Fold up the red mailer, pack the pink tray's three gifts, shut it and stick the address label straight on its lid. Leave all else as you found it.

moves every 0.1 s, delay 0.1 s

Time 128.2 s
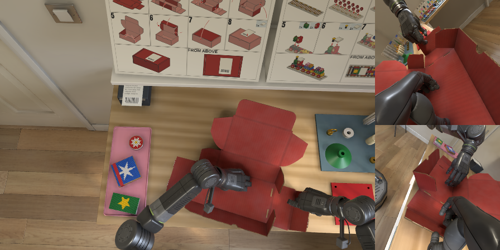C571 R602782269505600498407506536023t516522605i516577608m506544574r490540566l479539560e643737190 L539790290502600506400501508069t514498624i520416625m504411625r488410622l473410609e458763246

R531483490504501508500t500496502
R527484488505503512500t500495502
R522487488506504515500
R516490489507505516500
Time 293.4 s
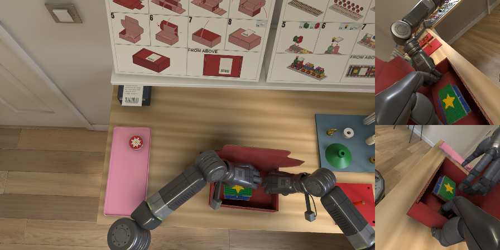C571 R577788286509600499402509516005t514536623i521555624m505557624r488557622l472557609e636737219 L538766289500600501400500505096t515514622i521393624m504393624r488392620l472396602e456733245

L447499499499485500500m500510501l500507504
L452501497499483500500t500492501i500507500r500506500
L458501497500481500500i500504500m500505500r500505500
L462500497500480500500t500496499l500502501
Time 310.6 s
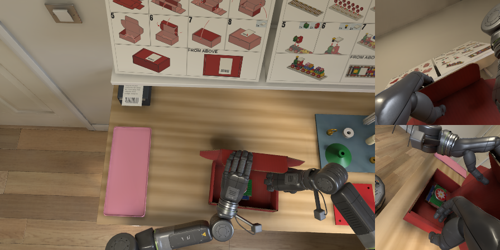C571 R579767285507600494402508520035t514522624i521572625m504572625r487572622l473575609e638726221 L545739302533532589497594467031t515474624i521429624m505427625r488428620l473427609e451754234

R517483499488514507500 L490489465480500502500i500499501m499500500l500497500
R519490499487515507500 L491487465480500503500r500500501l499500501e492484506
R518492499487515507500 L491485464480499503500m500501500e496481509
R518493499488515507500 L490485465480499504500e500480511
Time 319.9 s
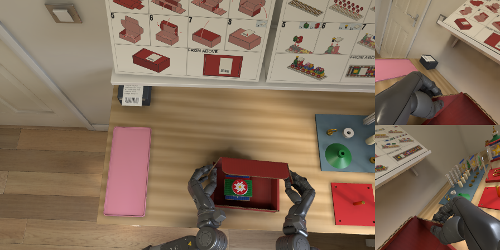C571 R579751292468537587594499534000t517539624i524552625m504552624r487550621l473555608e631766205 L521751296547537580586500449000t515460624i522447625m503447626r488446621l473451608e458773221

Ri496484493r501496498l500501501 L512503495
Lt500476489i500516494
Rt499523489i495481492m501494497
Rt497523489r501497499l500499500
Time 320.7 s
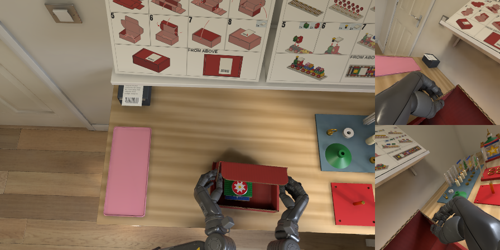C571 R577753288470537588595499533000t517540623i522556627m504554625r488550621l473555609e630768204 L523753293546537581587500451000t516459624i521444626m505445627r488446621l473450609e459776219

R491519486t497509497r501498499 L504518486t498489496m500509496l500499500
R492520488i498487495r500499499 L504519487
R492521489t499508497e503506490 L504520488t500490496i499508497
R493522491t501508497i498487495r500500499e503505491 L503521490t500490497m500509496
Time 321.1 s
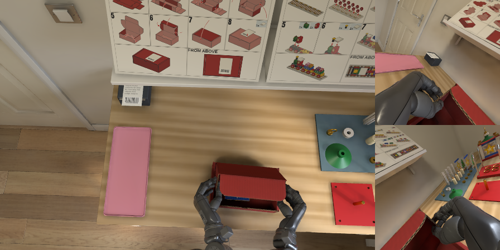C571 R576758283470537588594499533001t514539624i522556627m504554625r488550621l473555609e630770200 L523758288546536581587500450001t514460624i522443626m505445627r488446621l473450609e457778215

R493518494r500501500e502504493 L503518493t501490497l500499500
R494512498t502509497m500498499 Lt501490497
R494505500i499488496 Lm500508496
L504502500
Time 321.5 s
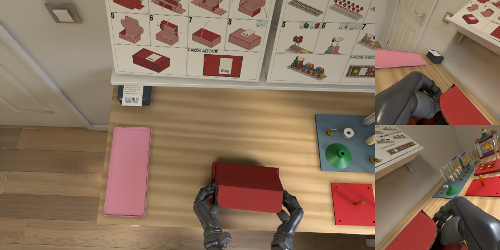C571 R575764280469537588594499533002t514538624i521556626m504554625r488550621l473555609e632772197 L522764285546537581587500450001t513461624i521443626m504445627r488446621l473449609e455780211

hold
Rt501506499i499491497
R495502501499498500500t500502500i499497499m500499500
Rt500499500i500501500m500501500l500501500
R495502501i500501500m500502500r500502500l500502500
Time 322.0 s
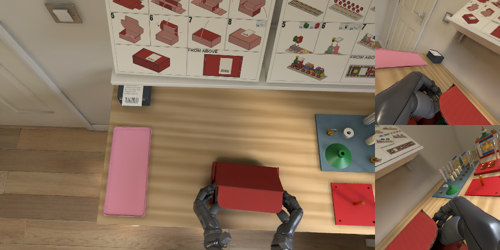C571 R575764280469537588594500533004t514537624i522558627m504554625r488550621l473555609e631772197 L523764284546537581587500450001t514461624i521443626m504445627r488446621l473449609e455780211

R496502500t500498500i500501500m500502500r500503500l500503500 Lt502490497l500499500
R497501499t500497500i500501499m500503500r500503500l500503500
R498501498t500494500i500506499m500507500r500508500l500507500
R499500497t500490500i499510497m500511500r500512501l500508500
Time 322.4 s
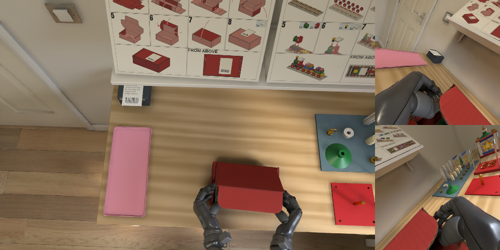C571 R574764280468537587594500534010t514535624i522562627m504558625r488553621l473558609e631772197 L523764285546537581587500450001t514461624i521443626m504445627r488446621l473448609e455780211

R499499494t501492500i499509497m500510500r500513501l500508500
R500496483500500500500i498506497m500508500l500507500
R501493472t501497500i499501500r500505500l500506500
R502491464t500493500i500504501m500506500r500508500l500509500e502510483
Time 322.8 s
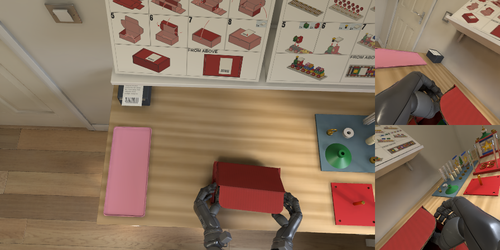C571 R574764274468538587594500535029t515526624i520572624m504570625r488567622l473569609e632774194 L523764285547537580586500450001t514461624i521444626m504446626r488446621l473448609e456780211

R505490466499499500500t500495500i501501501m500503500r500506500l500506500e504510481
R518489477495494500500t500491501i500506501m500507501r500510500l500509500e522497481 Lt503490497i499509497l500499500
R531487491492489500500t500496500i500502500m500502500r500503500l500503500e543480481
R534487500489485500500t500492500i500507500m500507500r500507500l500507500e551468483
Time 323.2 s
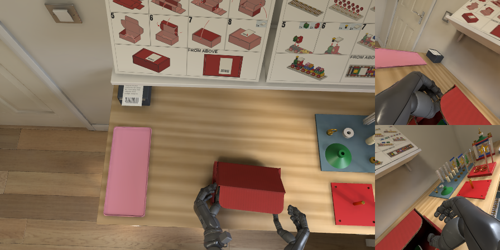C571 R580760265462542582591502541043t515518624i521576625m504576626r488577622l473578609e640773187 L523764285547537580586500449001t515461624i521444626m504446626r488446621l473447609e456780211

R526487502488484500500t500489500i500510500m500510500r500510500l500510500e545465487
R514484504488483499500t500488500i500511500m500512500r500511500e533466498
R504480507488483497500t500492500e522468508
R497476510488484496500m500503500l500502500e512470519
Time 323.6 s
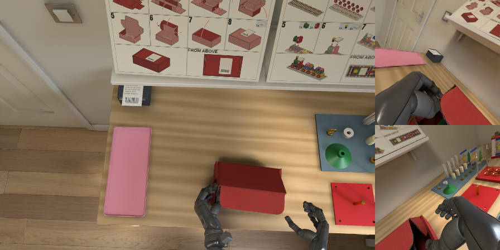C571 R586755266447555565580508559065t515507624i521587625m504587625r488587622l473589609e654760185 L524764285547537580586500449000t516461624i521445626m504446626r488446621l473447609e456780211

R494473512488484496500l500502499
R492474513488484495500
R491475513489484494500
R489479513489484494500
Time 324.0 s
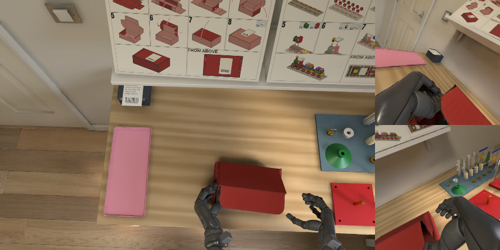C571 R584746269440565546569513571067t515505624i521588625m504588625r488588622l473587610e655752193 L524764285547537580586500449000t516461624i521445626m504446626r488446621l473447609e456780211

R487484512489484493500
R485490512490484493500
R483493511490484492500
R479495511491484492500
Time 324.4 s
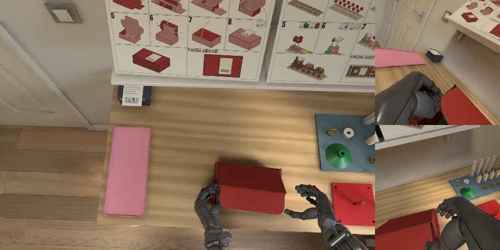C571 R578741274439577520552519583067t515505624i521588625m504588625r488588622l474587610e650742206 L524764285547537580586500449000t516461624i521445626m504446626r488446621l473447609e456780211

R476495510491484492500
R473497510491484492500 Lt500490496l500499500
R472497510491484491500
R471497510492484491500
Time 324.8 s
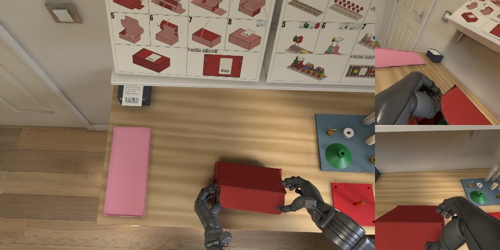C571 R570741277445584500537525589067t515505624i521588625m504588625r488588622l474587610e643738214 L523764285547537580586500449000t515461624i521445626m504446626r488446621l473446609e456780211

R470497509492485491500
R469500509492485491500
R469504508492484490500 Lt500492498i500506498m500504498l500499500
R468511508492484490500e464483519 L500499499500501500500t500497499i500502499m500501499l500499500
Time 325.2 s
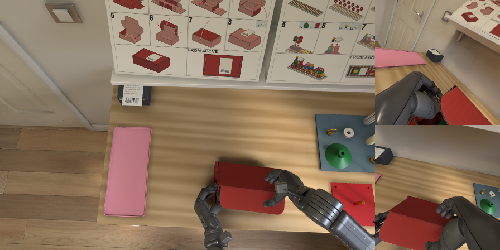C571 R557741281460589477519533592067t515505624i521588625m504588625r488588622l474587610e627729227 L523764285547537580586500449000t515461624i521445625m504447626r488446621l473446609e456780211

R468517507492486491500e467483516 Lt500501500i500499500m500499500r500499500
R475522505495491494500e478488510 Lt500501500i500499500m500499500r500498500l500499500
R485522502498495497500e489498504 L500499499500501500500t500502500i500498500m500498500r500497500l500498500
R494514500e497503500 L499499498t500502500i500498500m500497500r500497500l500497500
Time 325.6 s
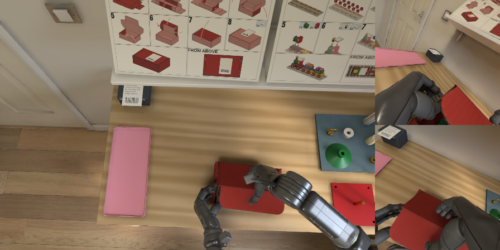C571 R548749283473590465509539592067t515505624i521588625m504588625r488588622l474587610e618724231 L523765285548537579586500448004t516464624i521443626m504445626r488444621l473444609e455780211

L499499497t500506500i500494500m500493500r500494500l500493500
R500502498 L499498497t500511500i500490500m500488500r500490500l500489501
L498498495t500508500r500490501
L495496484l500493500e493499496
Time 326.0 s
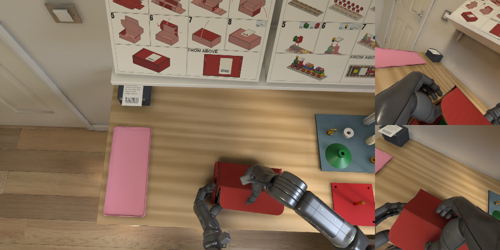C571 R548750283473590465509538592067t515505624i521588625m504588625r488588622l474587610e617725231 L523765284548537579585500448020t515471624i521436625m504436626r488437621l472435609e454779211

Rm501501500 L493493472t499500500i500499500m500499500r500498501l500497500e490500492
L492490465t500505500i500495500m500495499r500495500l500493500e490502490
L490491467500501500500t500502500i500499500m500499499r500498500l500497500e489501489
L482496484498507502500t500507500i500494500m500494500r500494500l500493500
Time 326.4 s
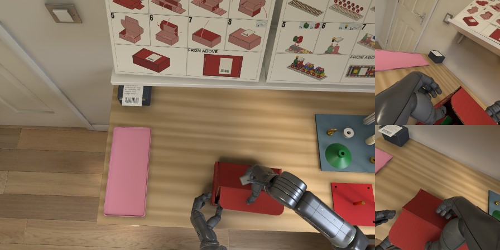C571 R548751283473590465509538592068t515505624i521588625m504589625r488588622l474587610e617725231 L520762274549537579585500448029t515475624i521431626m504431625r488430622l472428609e451780208

Rm500500501 L474501503495513504500t500511500i500490500m500490500r500490500l500491500
L471504515494517505500t500515500i500484500m500485500r500487500l500485500
Rm499500501 L475504517494518505500t500517500i500483500m500483500r500483500l501487499
L479504517494518506500t500518500i500482500m500482500r500482500l501487497e449450493
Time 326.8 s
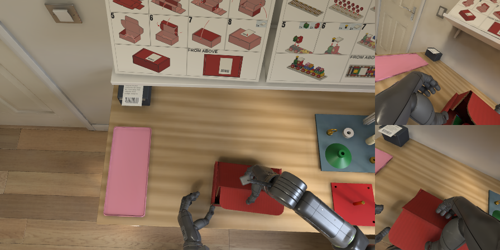C571 R547751283473590465509538592068t515505624i521588625m504589625r488588622l474587610e617725231 L510764275561546565573500432059t515490624i521415626m504416625r487416622l472413609e430767203

Rm499499500 L482504517494518506500e458450495
L486505517495519506500e468455496
L490506518495519506500e477463499
L495506521496518507500l500499500e487472505
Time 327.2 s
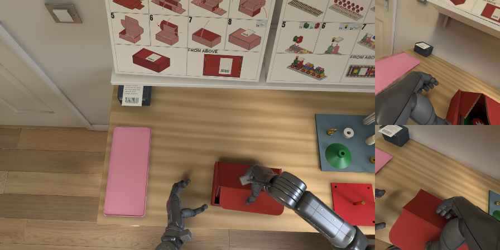C571 R547751283473590465509538592068t515505624i521588625m504589625r488588622l474587610e617725231 L505766282570555545554500416084t515503624i521403626m504403625r487403622l473405607e416750201

Rm500498501 L499507523496518508500
L503508526497518508500l499498499
L504509529498518508500l499498499
L506509531498519507500
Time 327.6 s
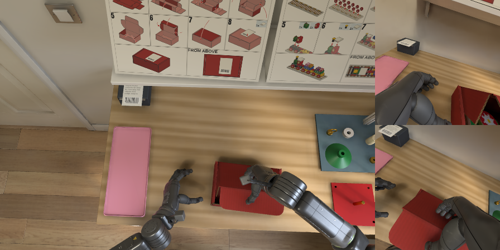C571 R547751283473590465509538592068t515505624i521588625m504588626r488588622l474587610e618725231 L505770291573564525532500405085t515503624i521403626m504403625r487403622l472404606e416744207

L506510530499519507500l500499500
L506509528499519506500
L506510525499518507500
L506508520500518507500
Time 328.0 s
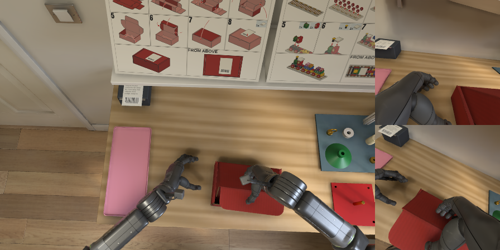C571 R547751283473590465509538592067t515505624i521588625m504588626r488588622l474587610e618725231 L507775302571570505507500400085t515503624i521403626m504403625r487403622l472402606e421741217

Rm500499499 L507508514500519507500
L508507508500519507500
L511507503501519507500
L514506500502519507500
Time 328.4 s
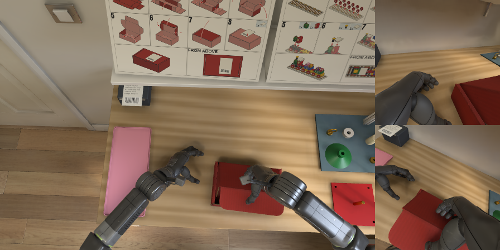C571 R547751283473590465509538592068t515505624i521588625m504588625r488588622l474587610e618725231 L509778306565576490486499401084t515503624i521403626m504403625r487403622l472403606e426740223

Rm499498500 L517506499503519507500e519502518
L522505498503519508500
L525505497503517508500
Rm500499501 L522503492502511505500
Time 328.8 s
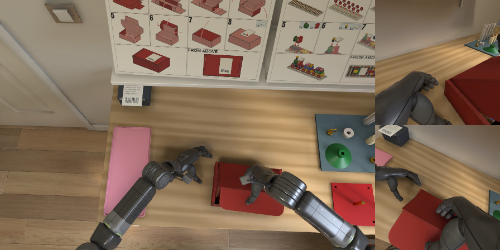C571 R547751283473590465509538592067t515505624i521588625m504588625r488588622l474587610e618725231 L515781305553582478461500408084t515503624i521403626m504403625r487403622l472403606e433741229

Rm500499501 L514501487
L506499489
hold
hold
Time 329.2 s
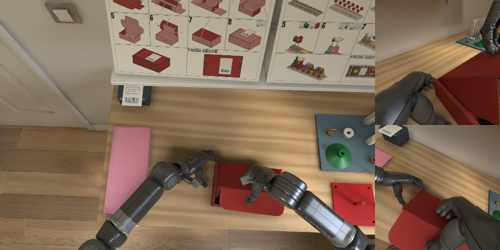C571 R547751283473590465509538592067t515505624i521588625m504588626r488588622l474587610e618725231 L520782302549584475455500411085t515503624i521403626m504403625r487403622l472403606e436742231

L501499499
hold
hold
R500502498507501498500t500504500i500496500m500497499r500497500l499501499 L505499499501502500500
R499504497514502496500i500497500m500499499r500493500l499496499 L509499499501503501500
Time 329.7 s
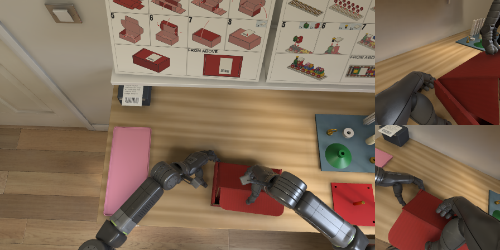C571 R547751283473591467510536593066t515506624i521587625m504587625r488588622l474587610e618725231 L520782302549584475455500411085t515503624i521403626m504403625r487403622l472403606e436742231

R499506496519502495500t501514500i500492501m500497500
R500506496520501496500t501524498i500488500m500494500r500494500l499496499 L504498499500501500500
R500507496520500497500t502523497i500489499
R500508496520500497500t501516498i500492499m500493499
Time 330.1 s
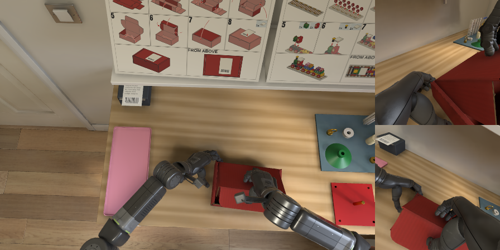C571 R547753282478597489513514598048t515517624i521577625m504583625r488581622l473582609e621727229 L522782302548584475453500412085t515503624i521403626m504403625r487403622l472403606e437742232

R501509496520500497500t500506499m500492499r500497500l500493500
R501510496520500497500t500501500i500498500m500494500r500499500 Li500501500
R501511496520500498500r500499500e510511493
R501511497521500498500m501500500l500499500e509511493
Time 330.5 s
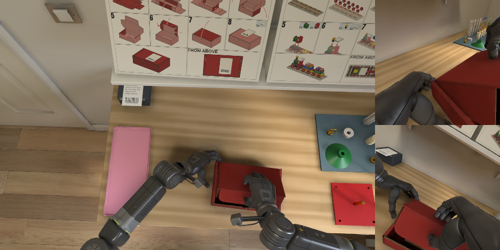C571 R547756282482597515512487598040t515520624i521573625m504576625r488579622l472576609e626731227 L522782302548584474453500412085t515503624i521402625m504403625r487403622l472403606e438742232

R502511498521500500500t500502500m500501500l500502500
R503511499520499501500t500502500i500501500m500502500r500501500l500503500 Li500503500
R503514497519499501500t500502500r499500500 Li501505501
R502518495517499500500m500499500r500499500 Li501506501
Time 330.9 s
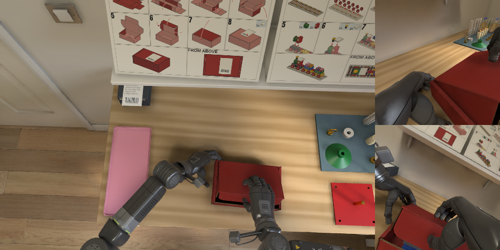C571 R547760282482589542511459591043t515517624i521574625m504577625r488579622l472578609e631739222 L522782302548584475453500412086t515503624i520400624m504403625r487403622l472403606e438742233

R500514495511500499500t500502500m500499500
Li501507501
Rt500503500
Li502508501
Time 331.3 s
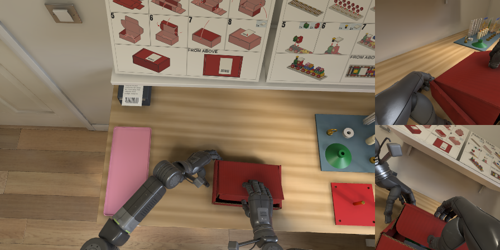C571 R547763281482584551510450586043t515517624i521574625m504577625r488578622l472578609e631742220 L522782302548584475453500412086t515503624i520401624m504403625r487403622l472403606e438742233

Rt501504500 Li502508502
R502505499503500500500
R501514495506500500500t501505499m500499499 Li502508502
R500517492503501499500e499510496
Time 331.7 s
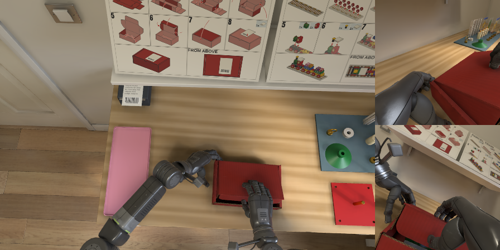C571 R547764280482583552510449585043t515518624i521574625m504577625r488578622l472578609e631743220 L522782302548584475453500411085t515503624i521402625m504403625r487403622l472403606e437742233

R499512492493501500500e496501501
R499506494484501501500e495492506
R499503494479501502500t501507500m500496500
R499504494478501502500
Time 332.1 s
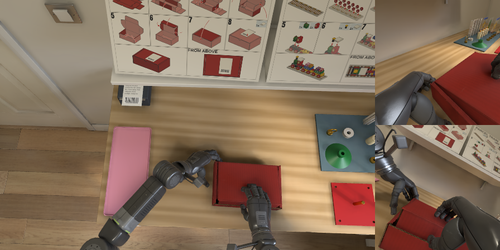C571 R547769277482590541511461591042t515519623i521574625m504579624r488579622l472578609e630743220 L522782302548584475453500412083t515503624i522406626m504403625r487403622l472403606e437742232

R500506494478500502500t501505500m500495500r500498500
R500509494480500502500 Li500501500
R500512494484500502500m500495499
R500510495490500501500t500499500m500496500 Li500498500
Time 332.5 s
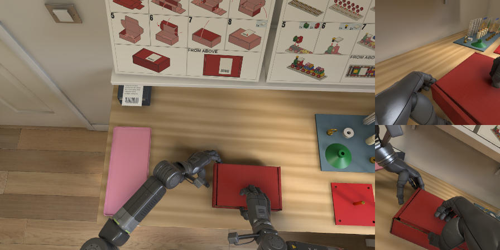C571 R546771274480596519512483598037t516523624i521574625m504576624r488578622l472578609e629742222 L522782302548584474453500412082t515503624i522408626m504403625r487403622l472403606e437742232

R501506497t499496500m500499500r500498500
Rm500502500 Li499497499
R501503499 Li499497499
Rm500503500r500496500
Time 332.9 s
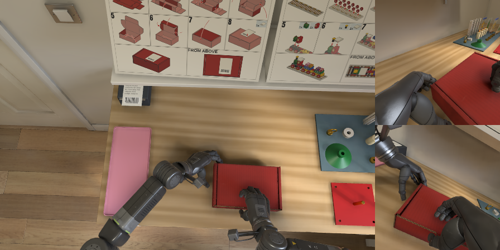C571 R546773273480597513512489599039t515520624i521574625m504575624r488580622l472578609e629742222 L522782302548584474453500412083t515503624i521406626m504403625r487403622l472403606e437742232

R501501499 L498496501t500497500i500502500m500503500r500502500l500502501
R501489499r500496500e501493502 L486481506t500491500i500508500m500508500r500508500l500507503
R502476499499500501500t500501501i500499500m500499501r499496500l500497500e502485504 L473465512500500501500t500488500i500512500m500512500r500511500l500511503
R510463501500495501500t500503501i500496500m500497501r499495500l500495500 L467457512502505504500t500488500i500511500m500512500r500511500l500511502
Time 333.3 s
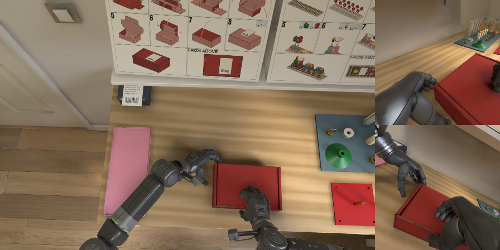C571 R546770273480597513512490599040t515520624i521574625m504577624r488576622l472578609e629740223 L518776304548584474453500412069t515495624i521412625m504410625r487410622l472409609e436739232

R520461501499490501500r500495500l500495500 L470460507504510507500t500489500i500512500m500512500r500511500l500511500
R529467503499484501500t500504500i500496500m500496500r500495500l500495500 L479468503505514510500t500489500i500512500m500512500r500512500l500511500
R533477503498482501500t500504500i500497500m500495500r500495500l500495500 L487476502505516511500t500490500i500512500m500512500r500512500l500512500
R534485504498481500500t500504500i500497500r500495500l500495500 L492483501505517512500t500491500i500505500m500507500r500510500l500506500
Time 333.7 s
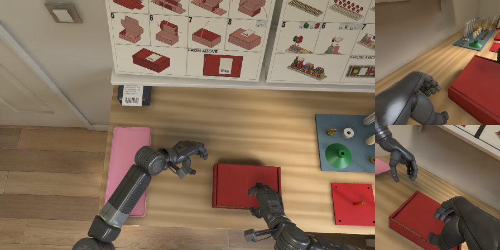C571 R553758274478597508497491600033t515523624i521570625m504573625r487571622l472572609e636734220 L508765306537589473442499419044t515484624i521425626m504424625r487423622l472422609e435734234

R534488504498481500500t500504500i500497500m500496500r500495500l500495500 L493486500505517512500t500496500i500505500m500505500l500505500
R533490504499480500500t500504500i500497500m500495500r500495500l500495500 L493487499506517512500t500497500m500503500
R533492504499480500500t500505500i500497500r500495500l500495500 L494489499506517511500t500500499i500501500m500501500
R532494503498480500500t500505500i500497500m500495500r500495500l500495500 L495490500506517511500t500492498i500504499m500502499
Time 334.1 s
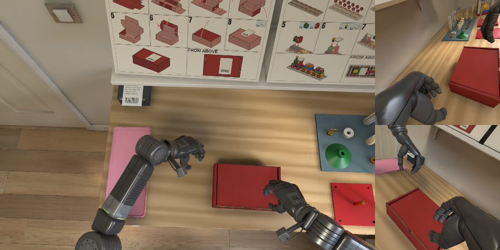C571 R566754275477597500472493596023t515528625i521566625m504567625r487565622l472565609e648730212 L504760307516595474425494434031t515477624i521431626m504431625r487431622l472429609e440728238

R532495503498480500500t499504500i500497500m500495500r500495500l500495500 L496491500505517512500t500498500i500501500m500501500
R532495503498480500500t499505500i500497500m500495500r500495500l500495500 L495493499505517512500t500496500i500503500
R532496503499481500500t500505500i500497500m500495500r500495500l500495500e508496493 L493494499505517512500t501491499i500505499m500503500e511486508
R531496503499480500500t500505500i500497500m500495500r500495500l500495500e505496496 L491496500505517511500t500501500i500499500m501500500e510487507
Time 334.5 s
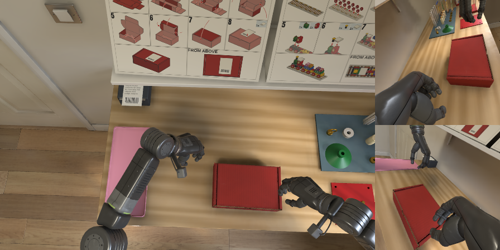C571 R579753277478597491448496585013t515534625i521562625m504561625r487558622l472559609e654729206 L501757307496598479414486452025t515473624i521433625m504432625r487431622l472429609e444724242

R531496503499480500500t500505500i500497500m500495500r500495500l500495500 L490497500504518511500t500503501m500499500
R531497503498480501500t500505500i500496500m500495500r500495500l500496500 L490499501503518511500
R531498503498480501500t500505500m500495500 L489499502503517512500
R532498503498480500500t500504500i500496500m500495500 L489499503503517512500
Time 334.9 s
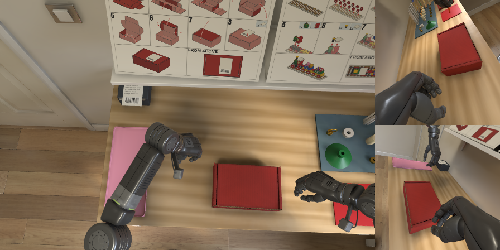C571 R591752278480597483428497569002t515540625i521558625m504555625r487552622l472554609e655728205 L497757308477597488407474472027t515474624i521432625m504431625r487431622l472429609e448720244

R532497503499480500500i500496500 L488499504503517512500
R533498503499480499500i500496501 L488499505502517512500
R530499503499481500500i500496500 L488499505502517513500
R520499502499488500500t500502499i500499500 L489499506502517513500
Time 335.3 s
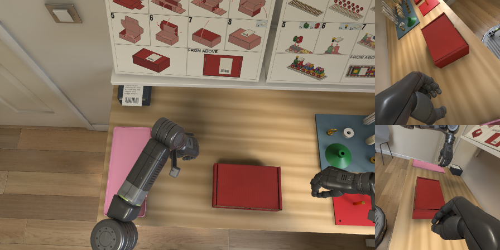C571 R604751279485596477412498548000t515542625i521555626m504551625r487551622l472553609e652727209 L492757311460592498409460492028t515475625i521432625m504431625r487431622l472429609e452717246

Rt501509497i500496498m500497499 L489500506502517513500
R501499499500499499500t502519492i499491496m501495497 L489500507501517512500
Rt502520491i499490495m501494497 L488500507501517512500
Rt501510496i500495498m500497499 L488500507502517512500
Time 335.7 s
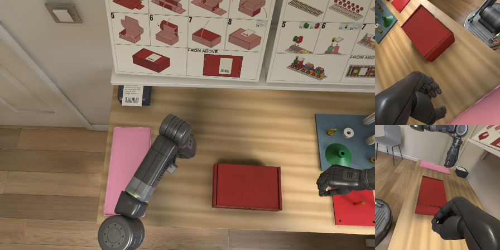C571 R607751280487596475409498541000t515545624i521554625m504550625r487551622l472553609e650726211 L487757314446584510417445512028t515475625i521432625m504431625r487431622l472429609e457714248

R500499499t500502499i500498499m500499500 L487500508503517511500
Rm500499500 L487500508502518511500
Rt500502499i500498499 L486500508502519510500
L486500508503519509500e497496499
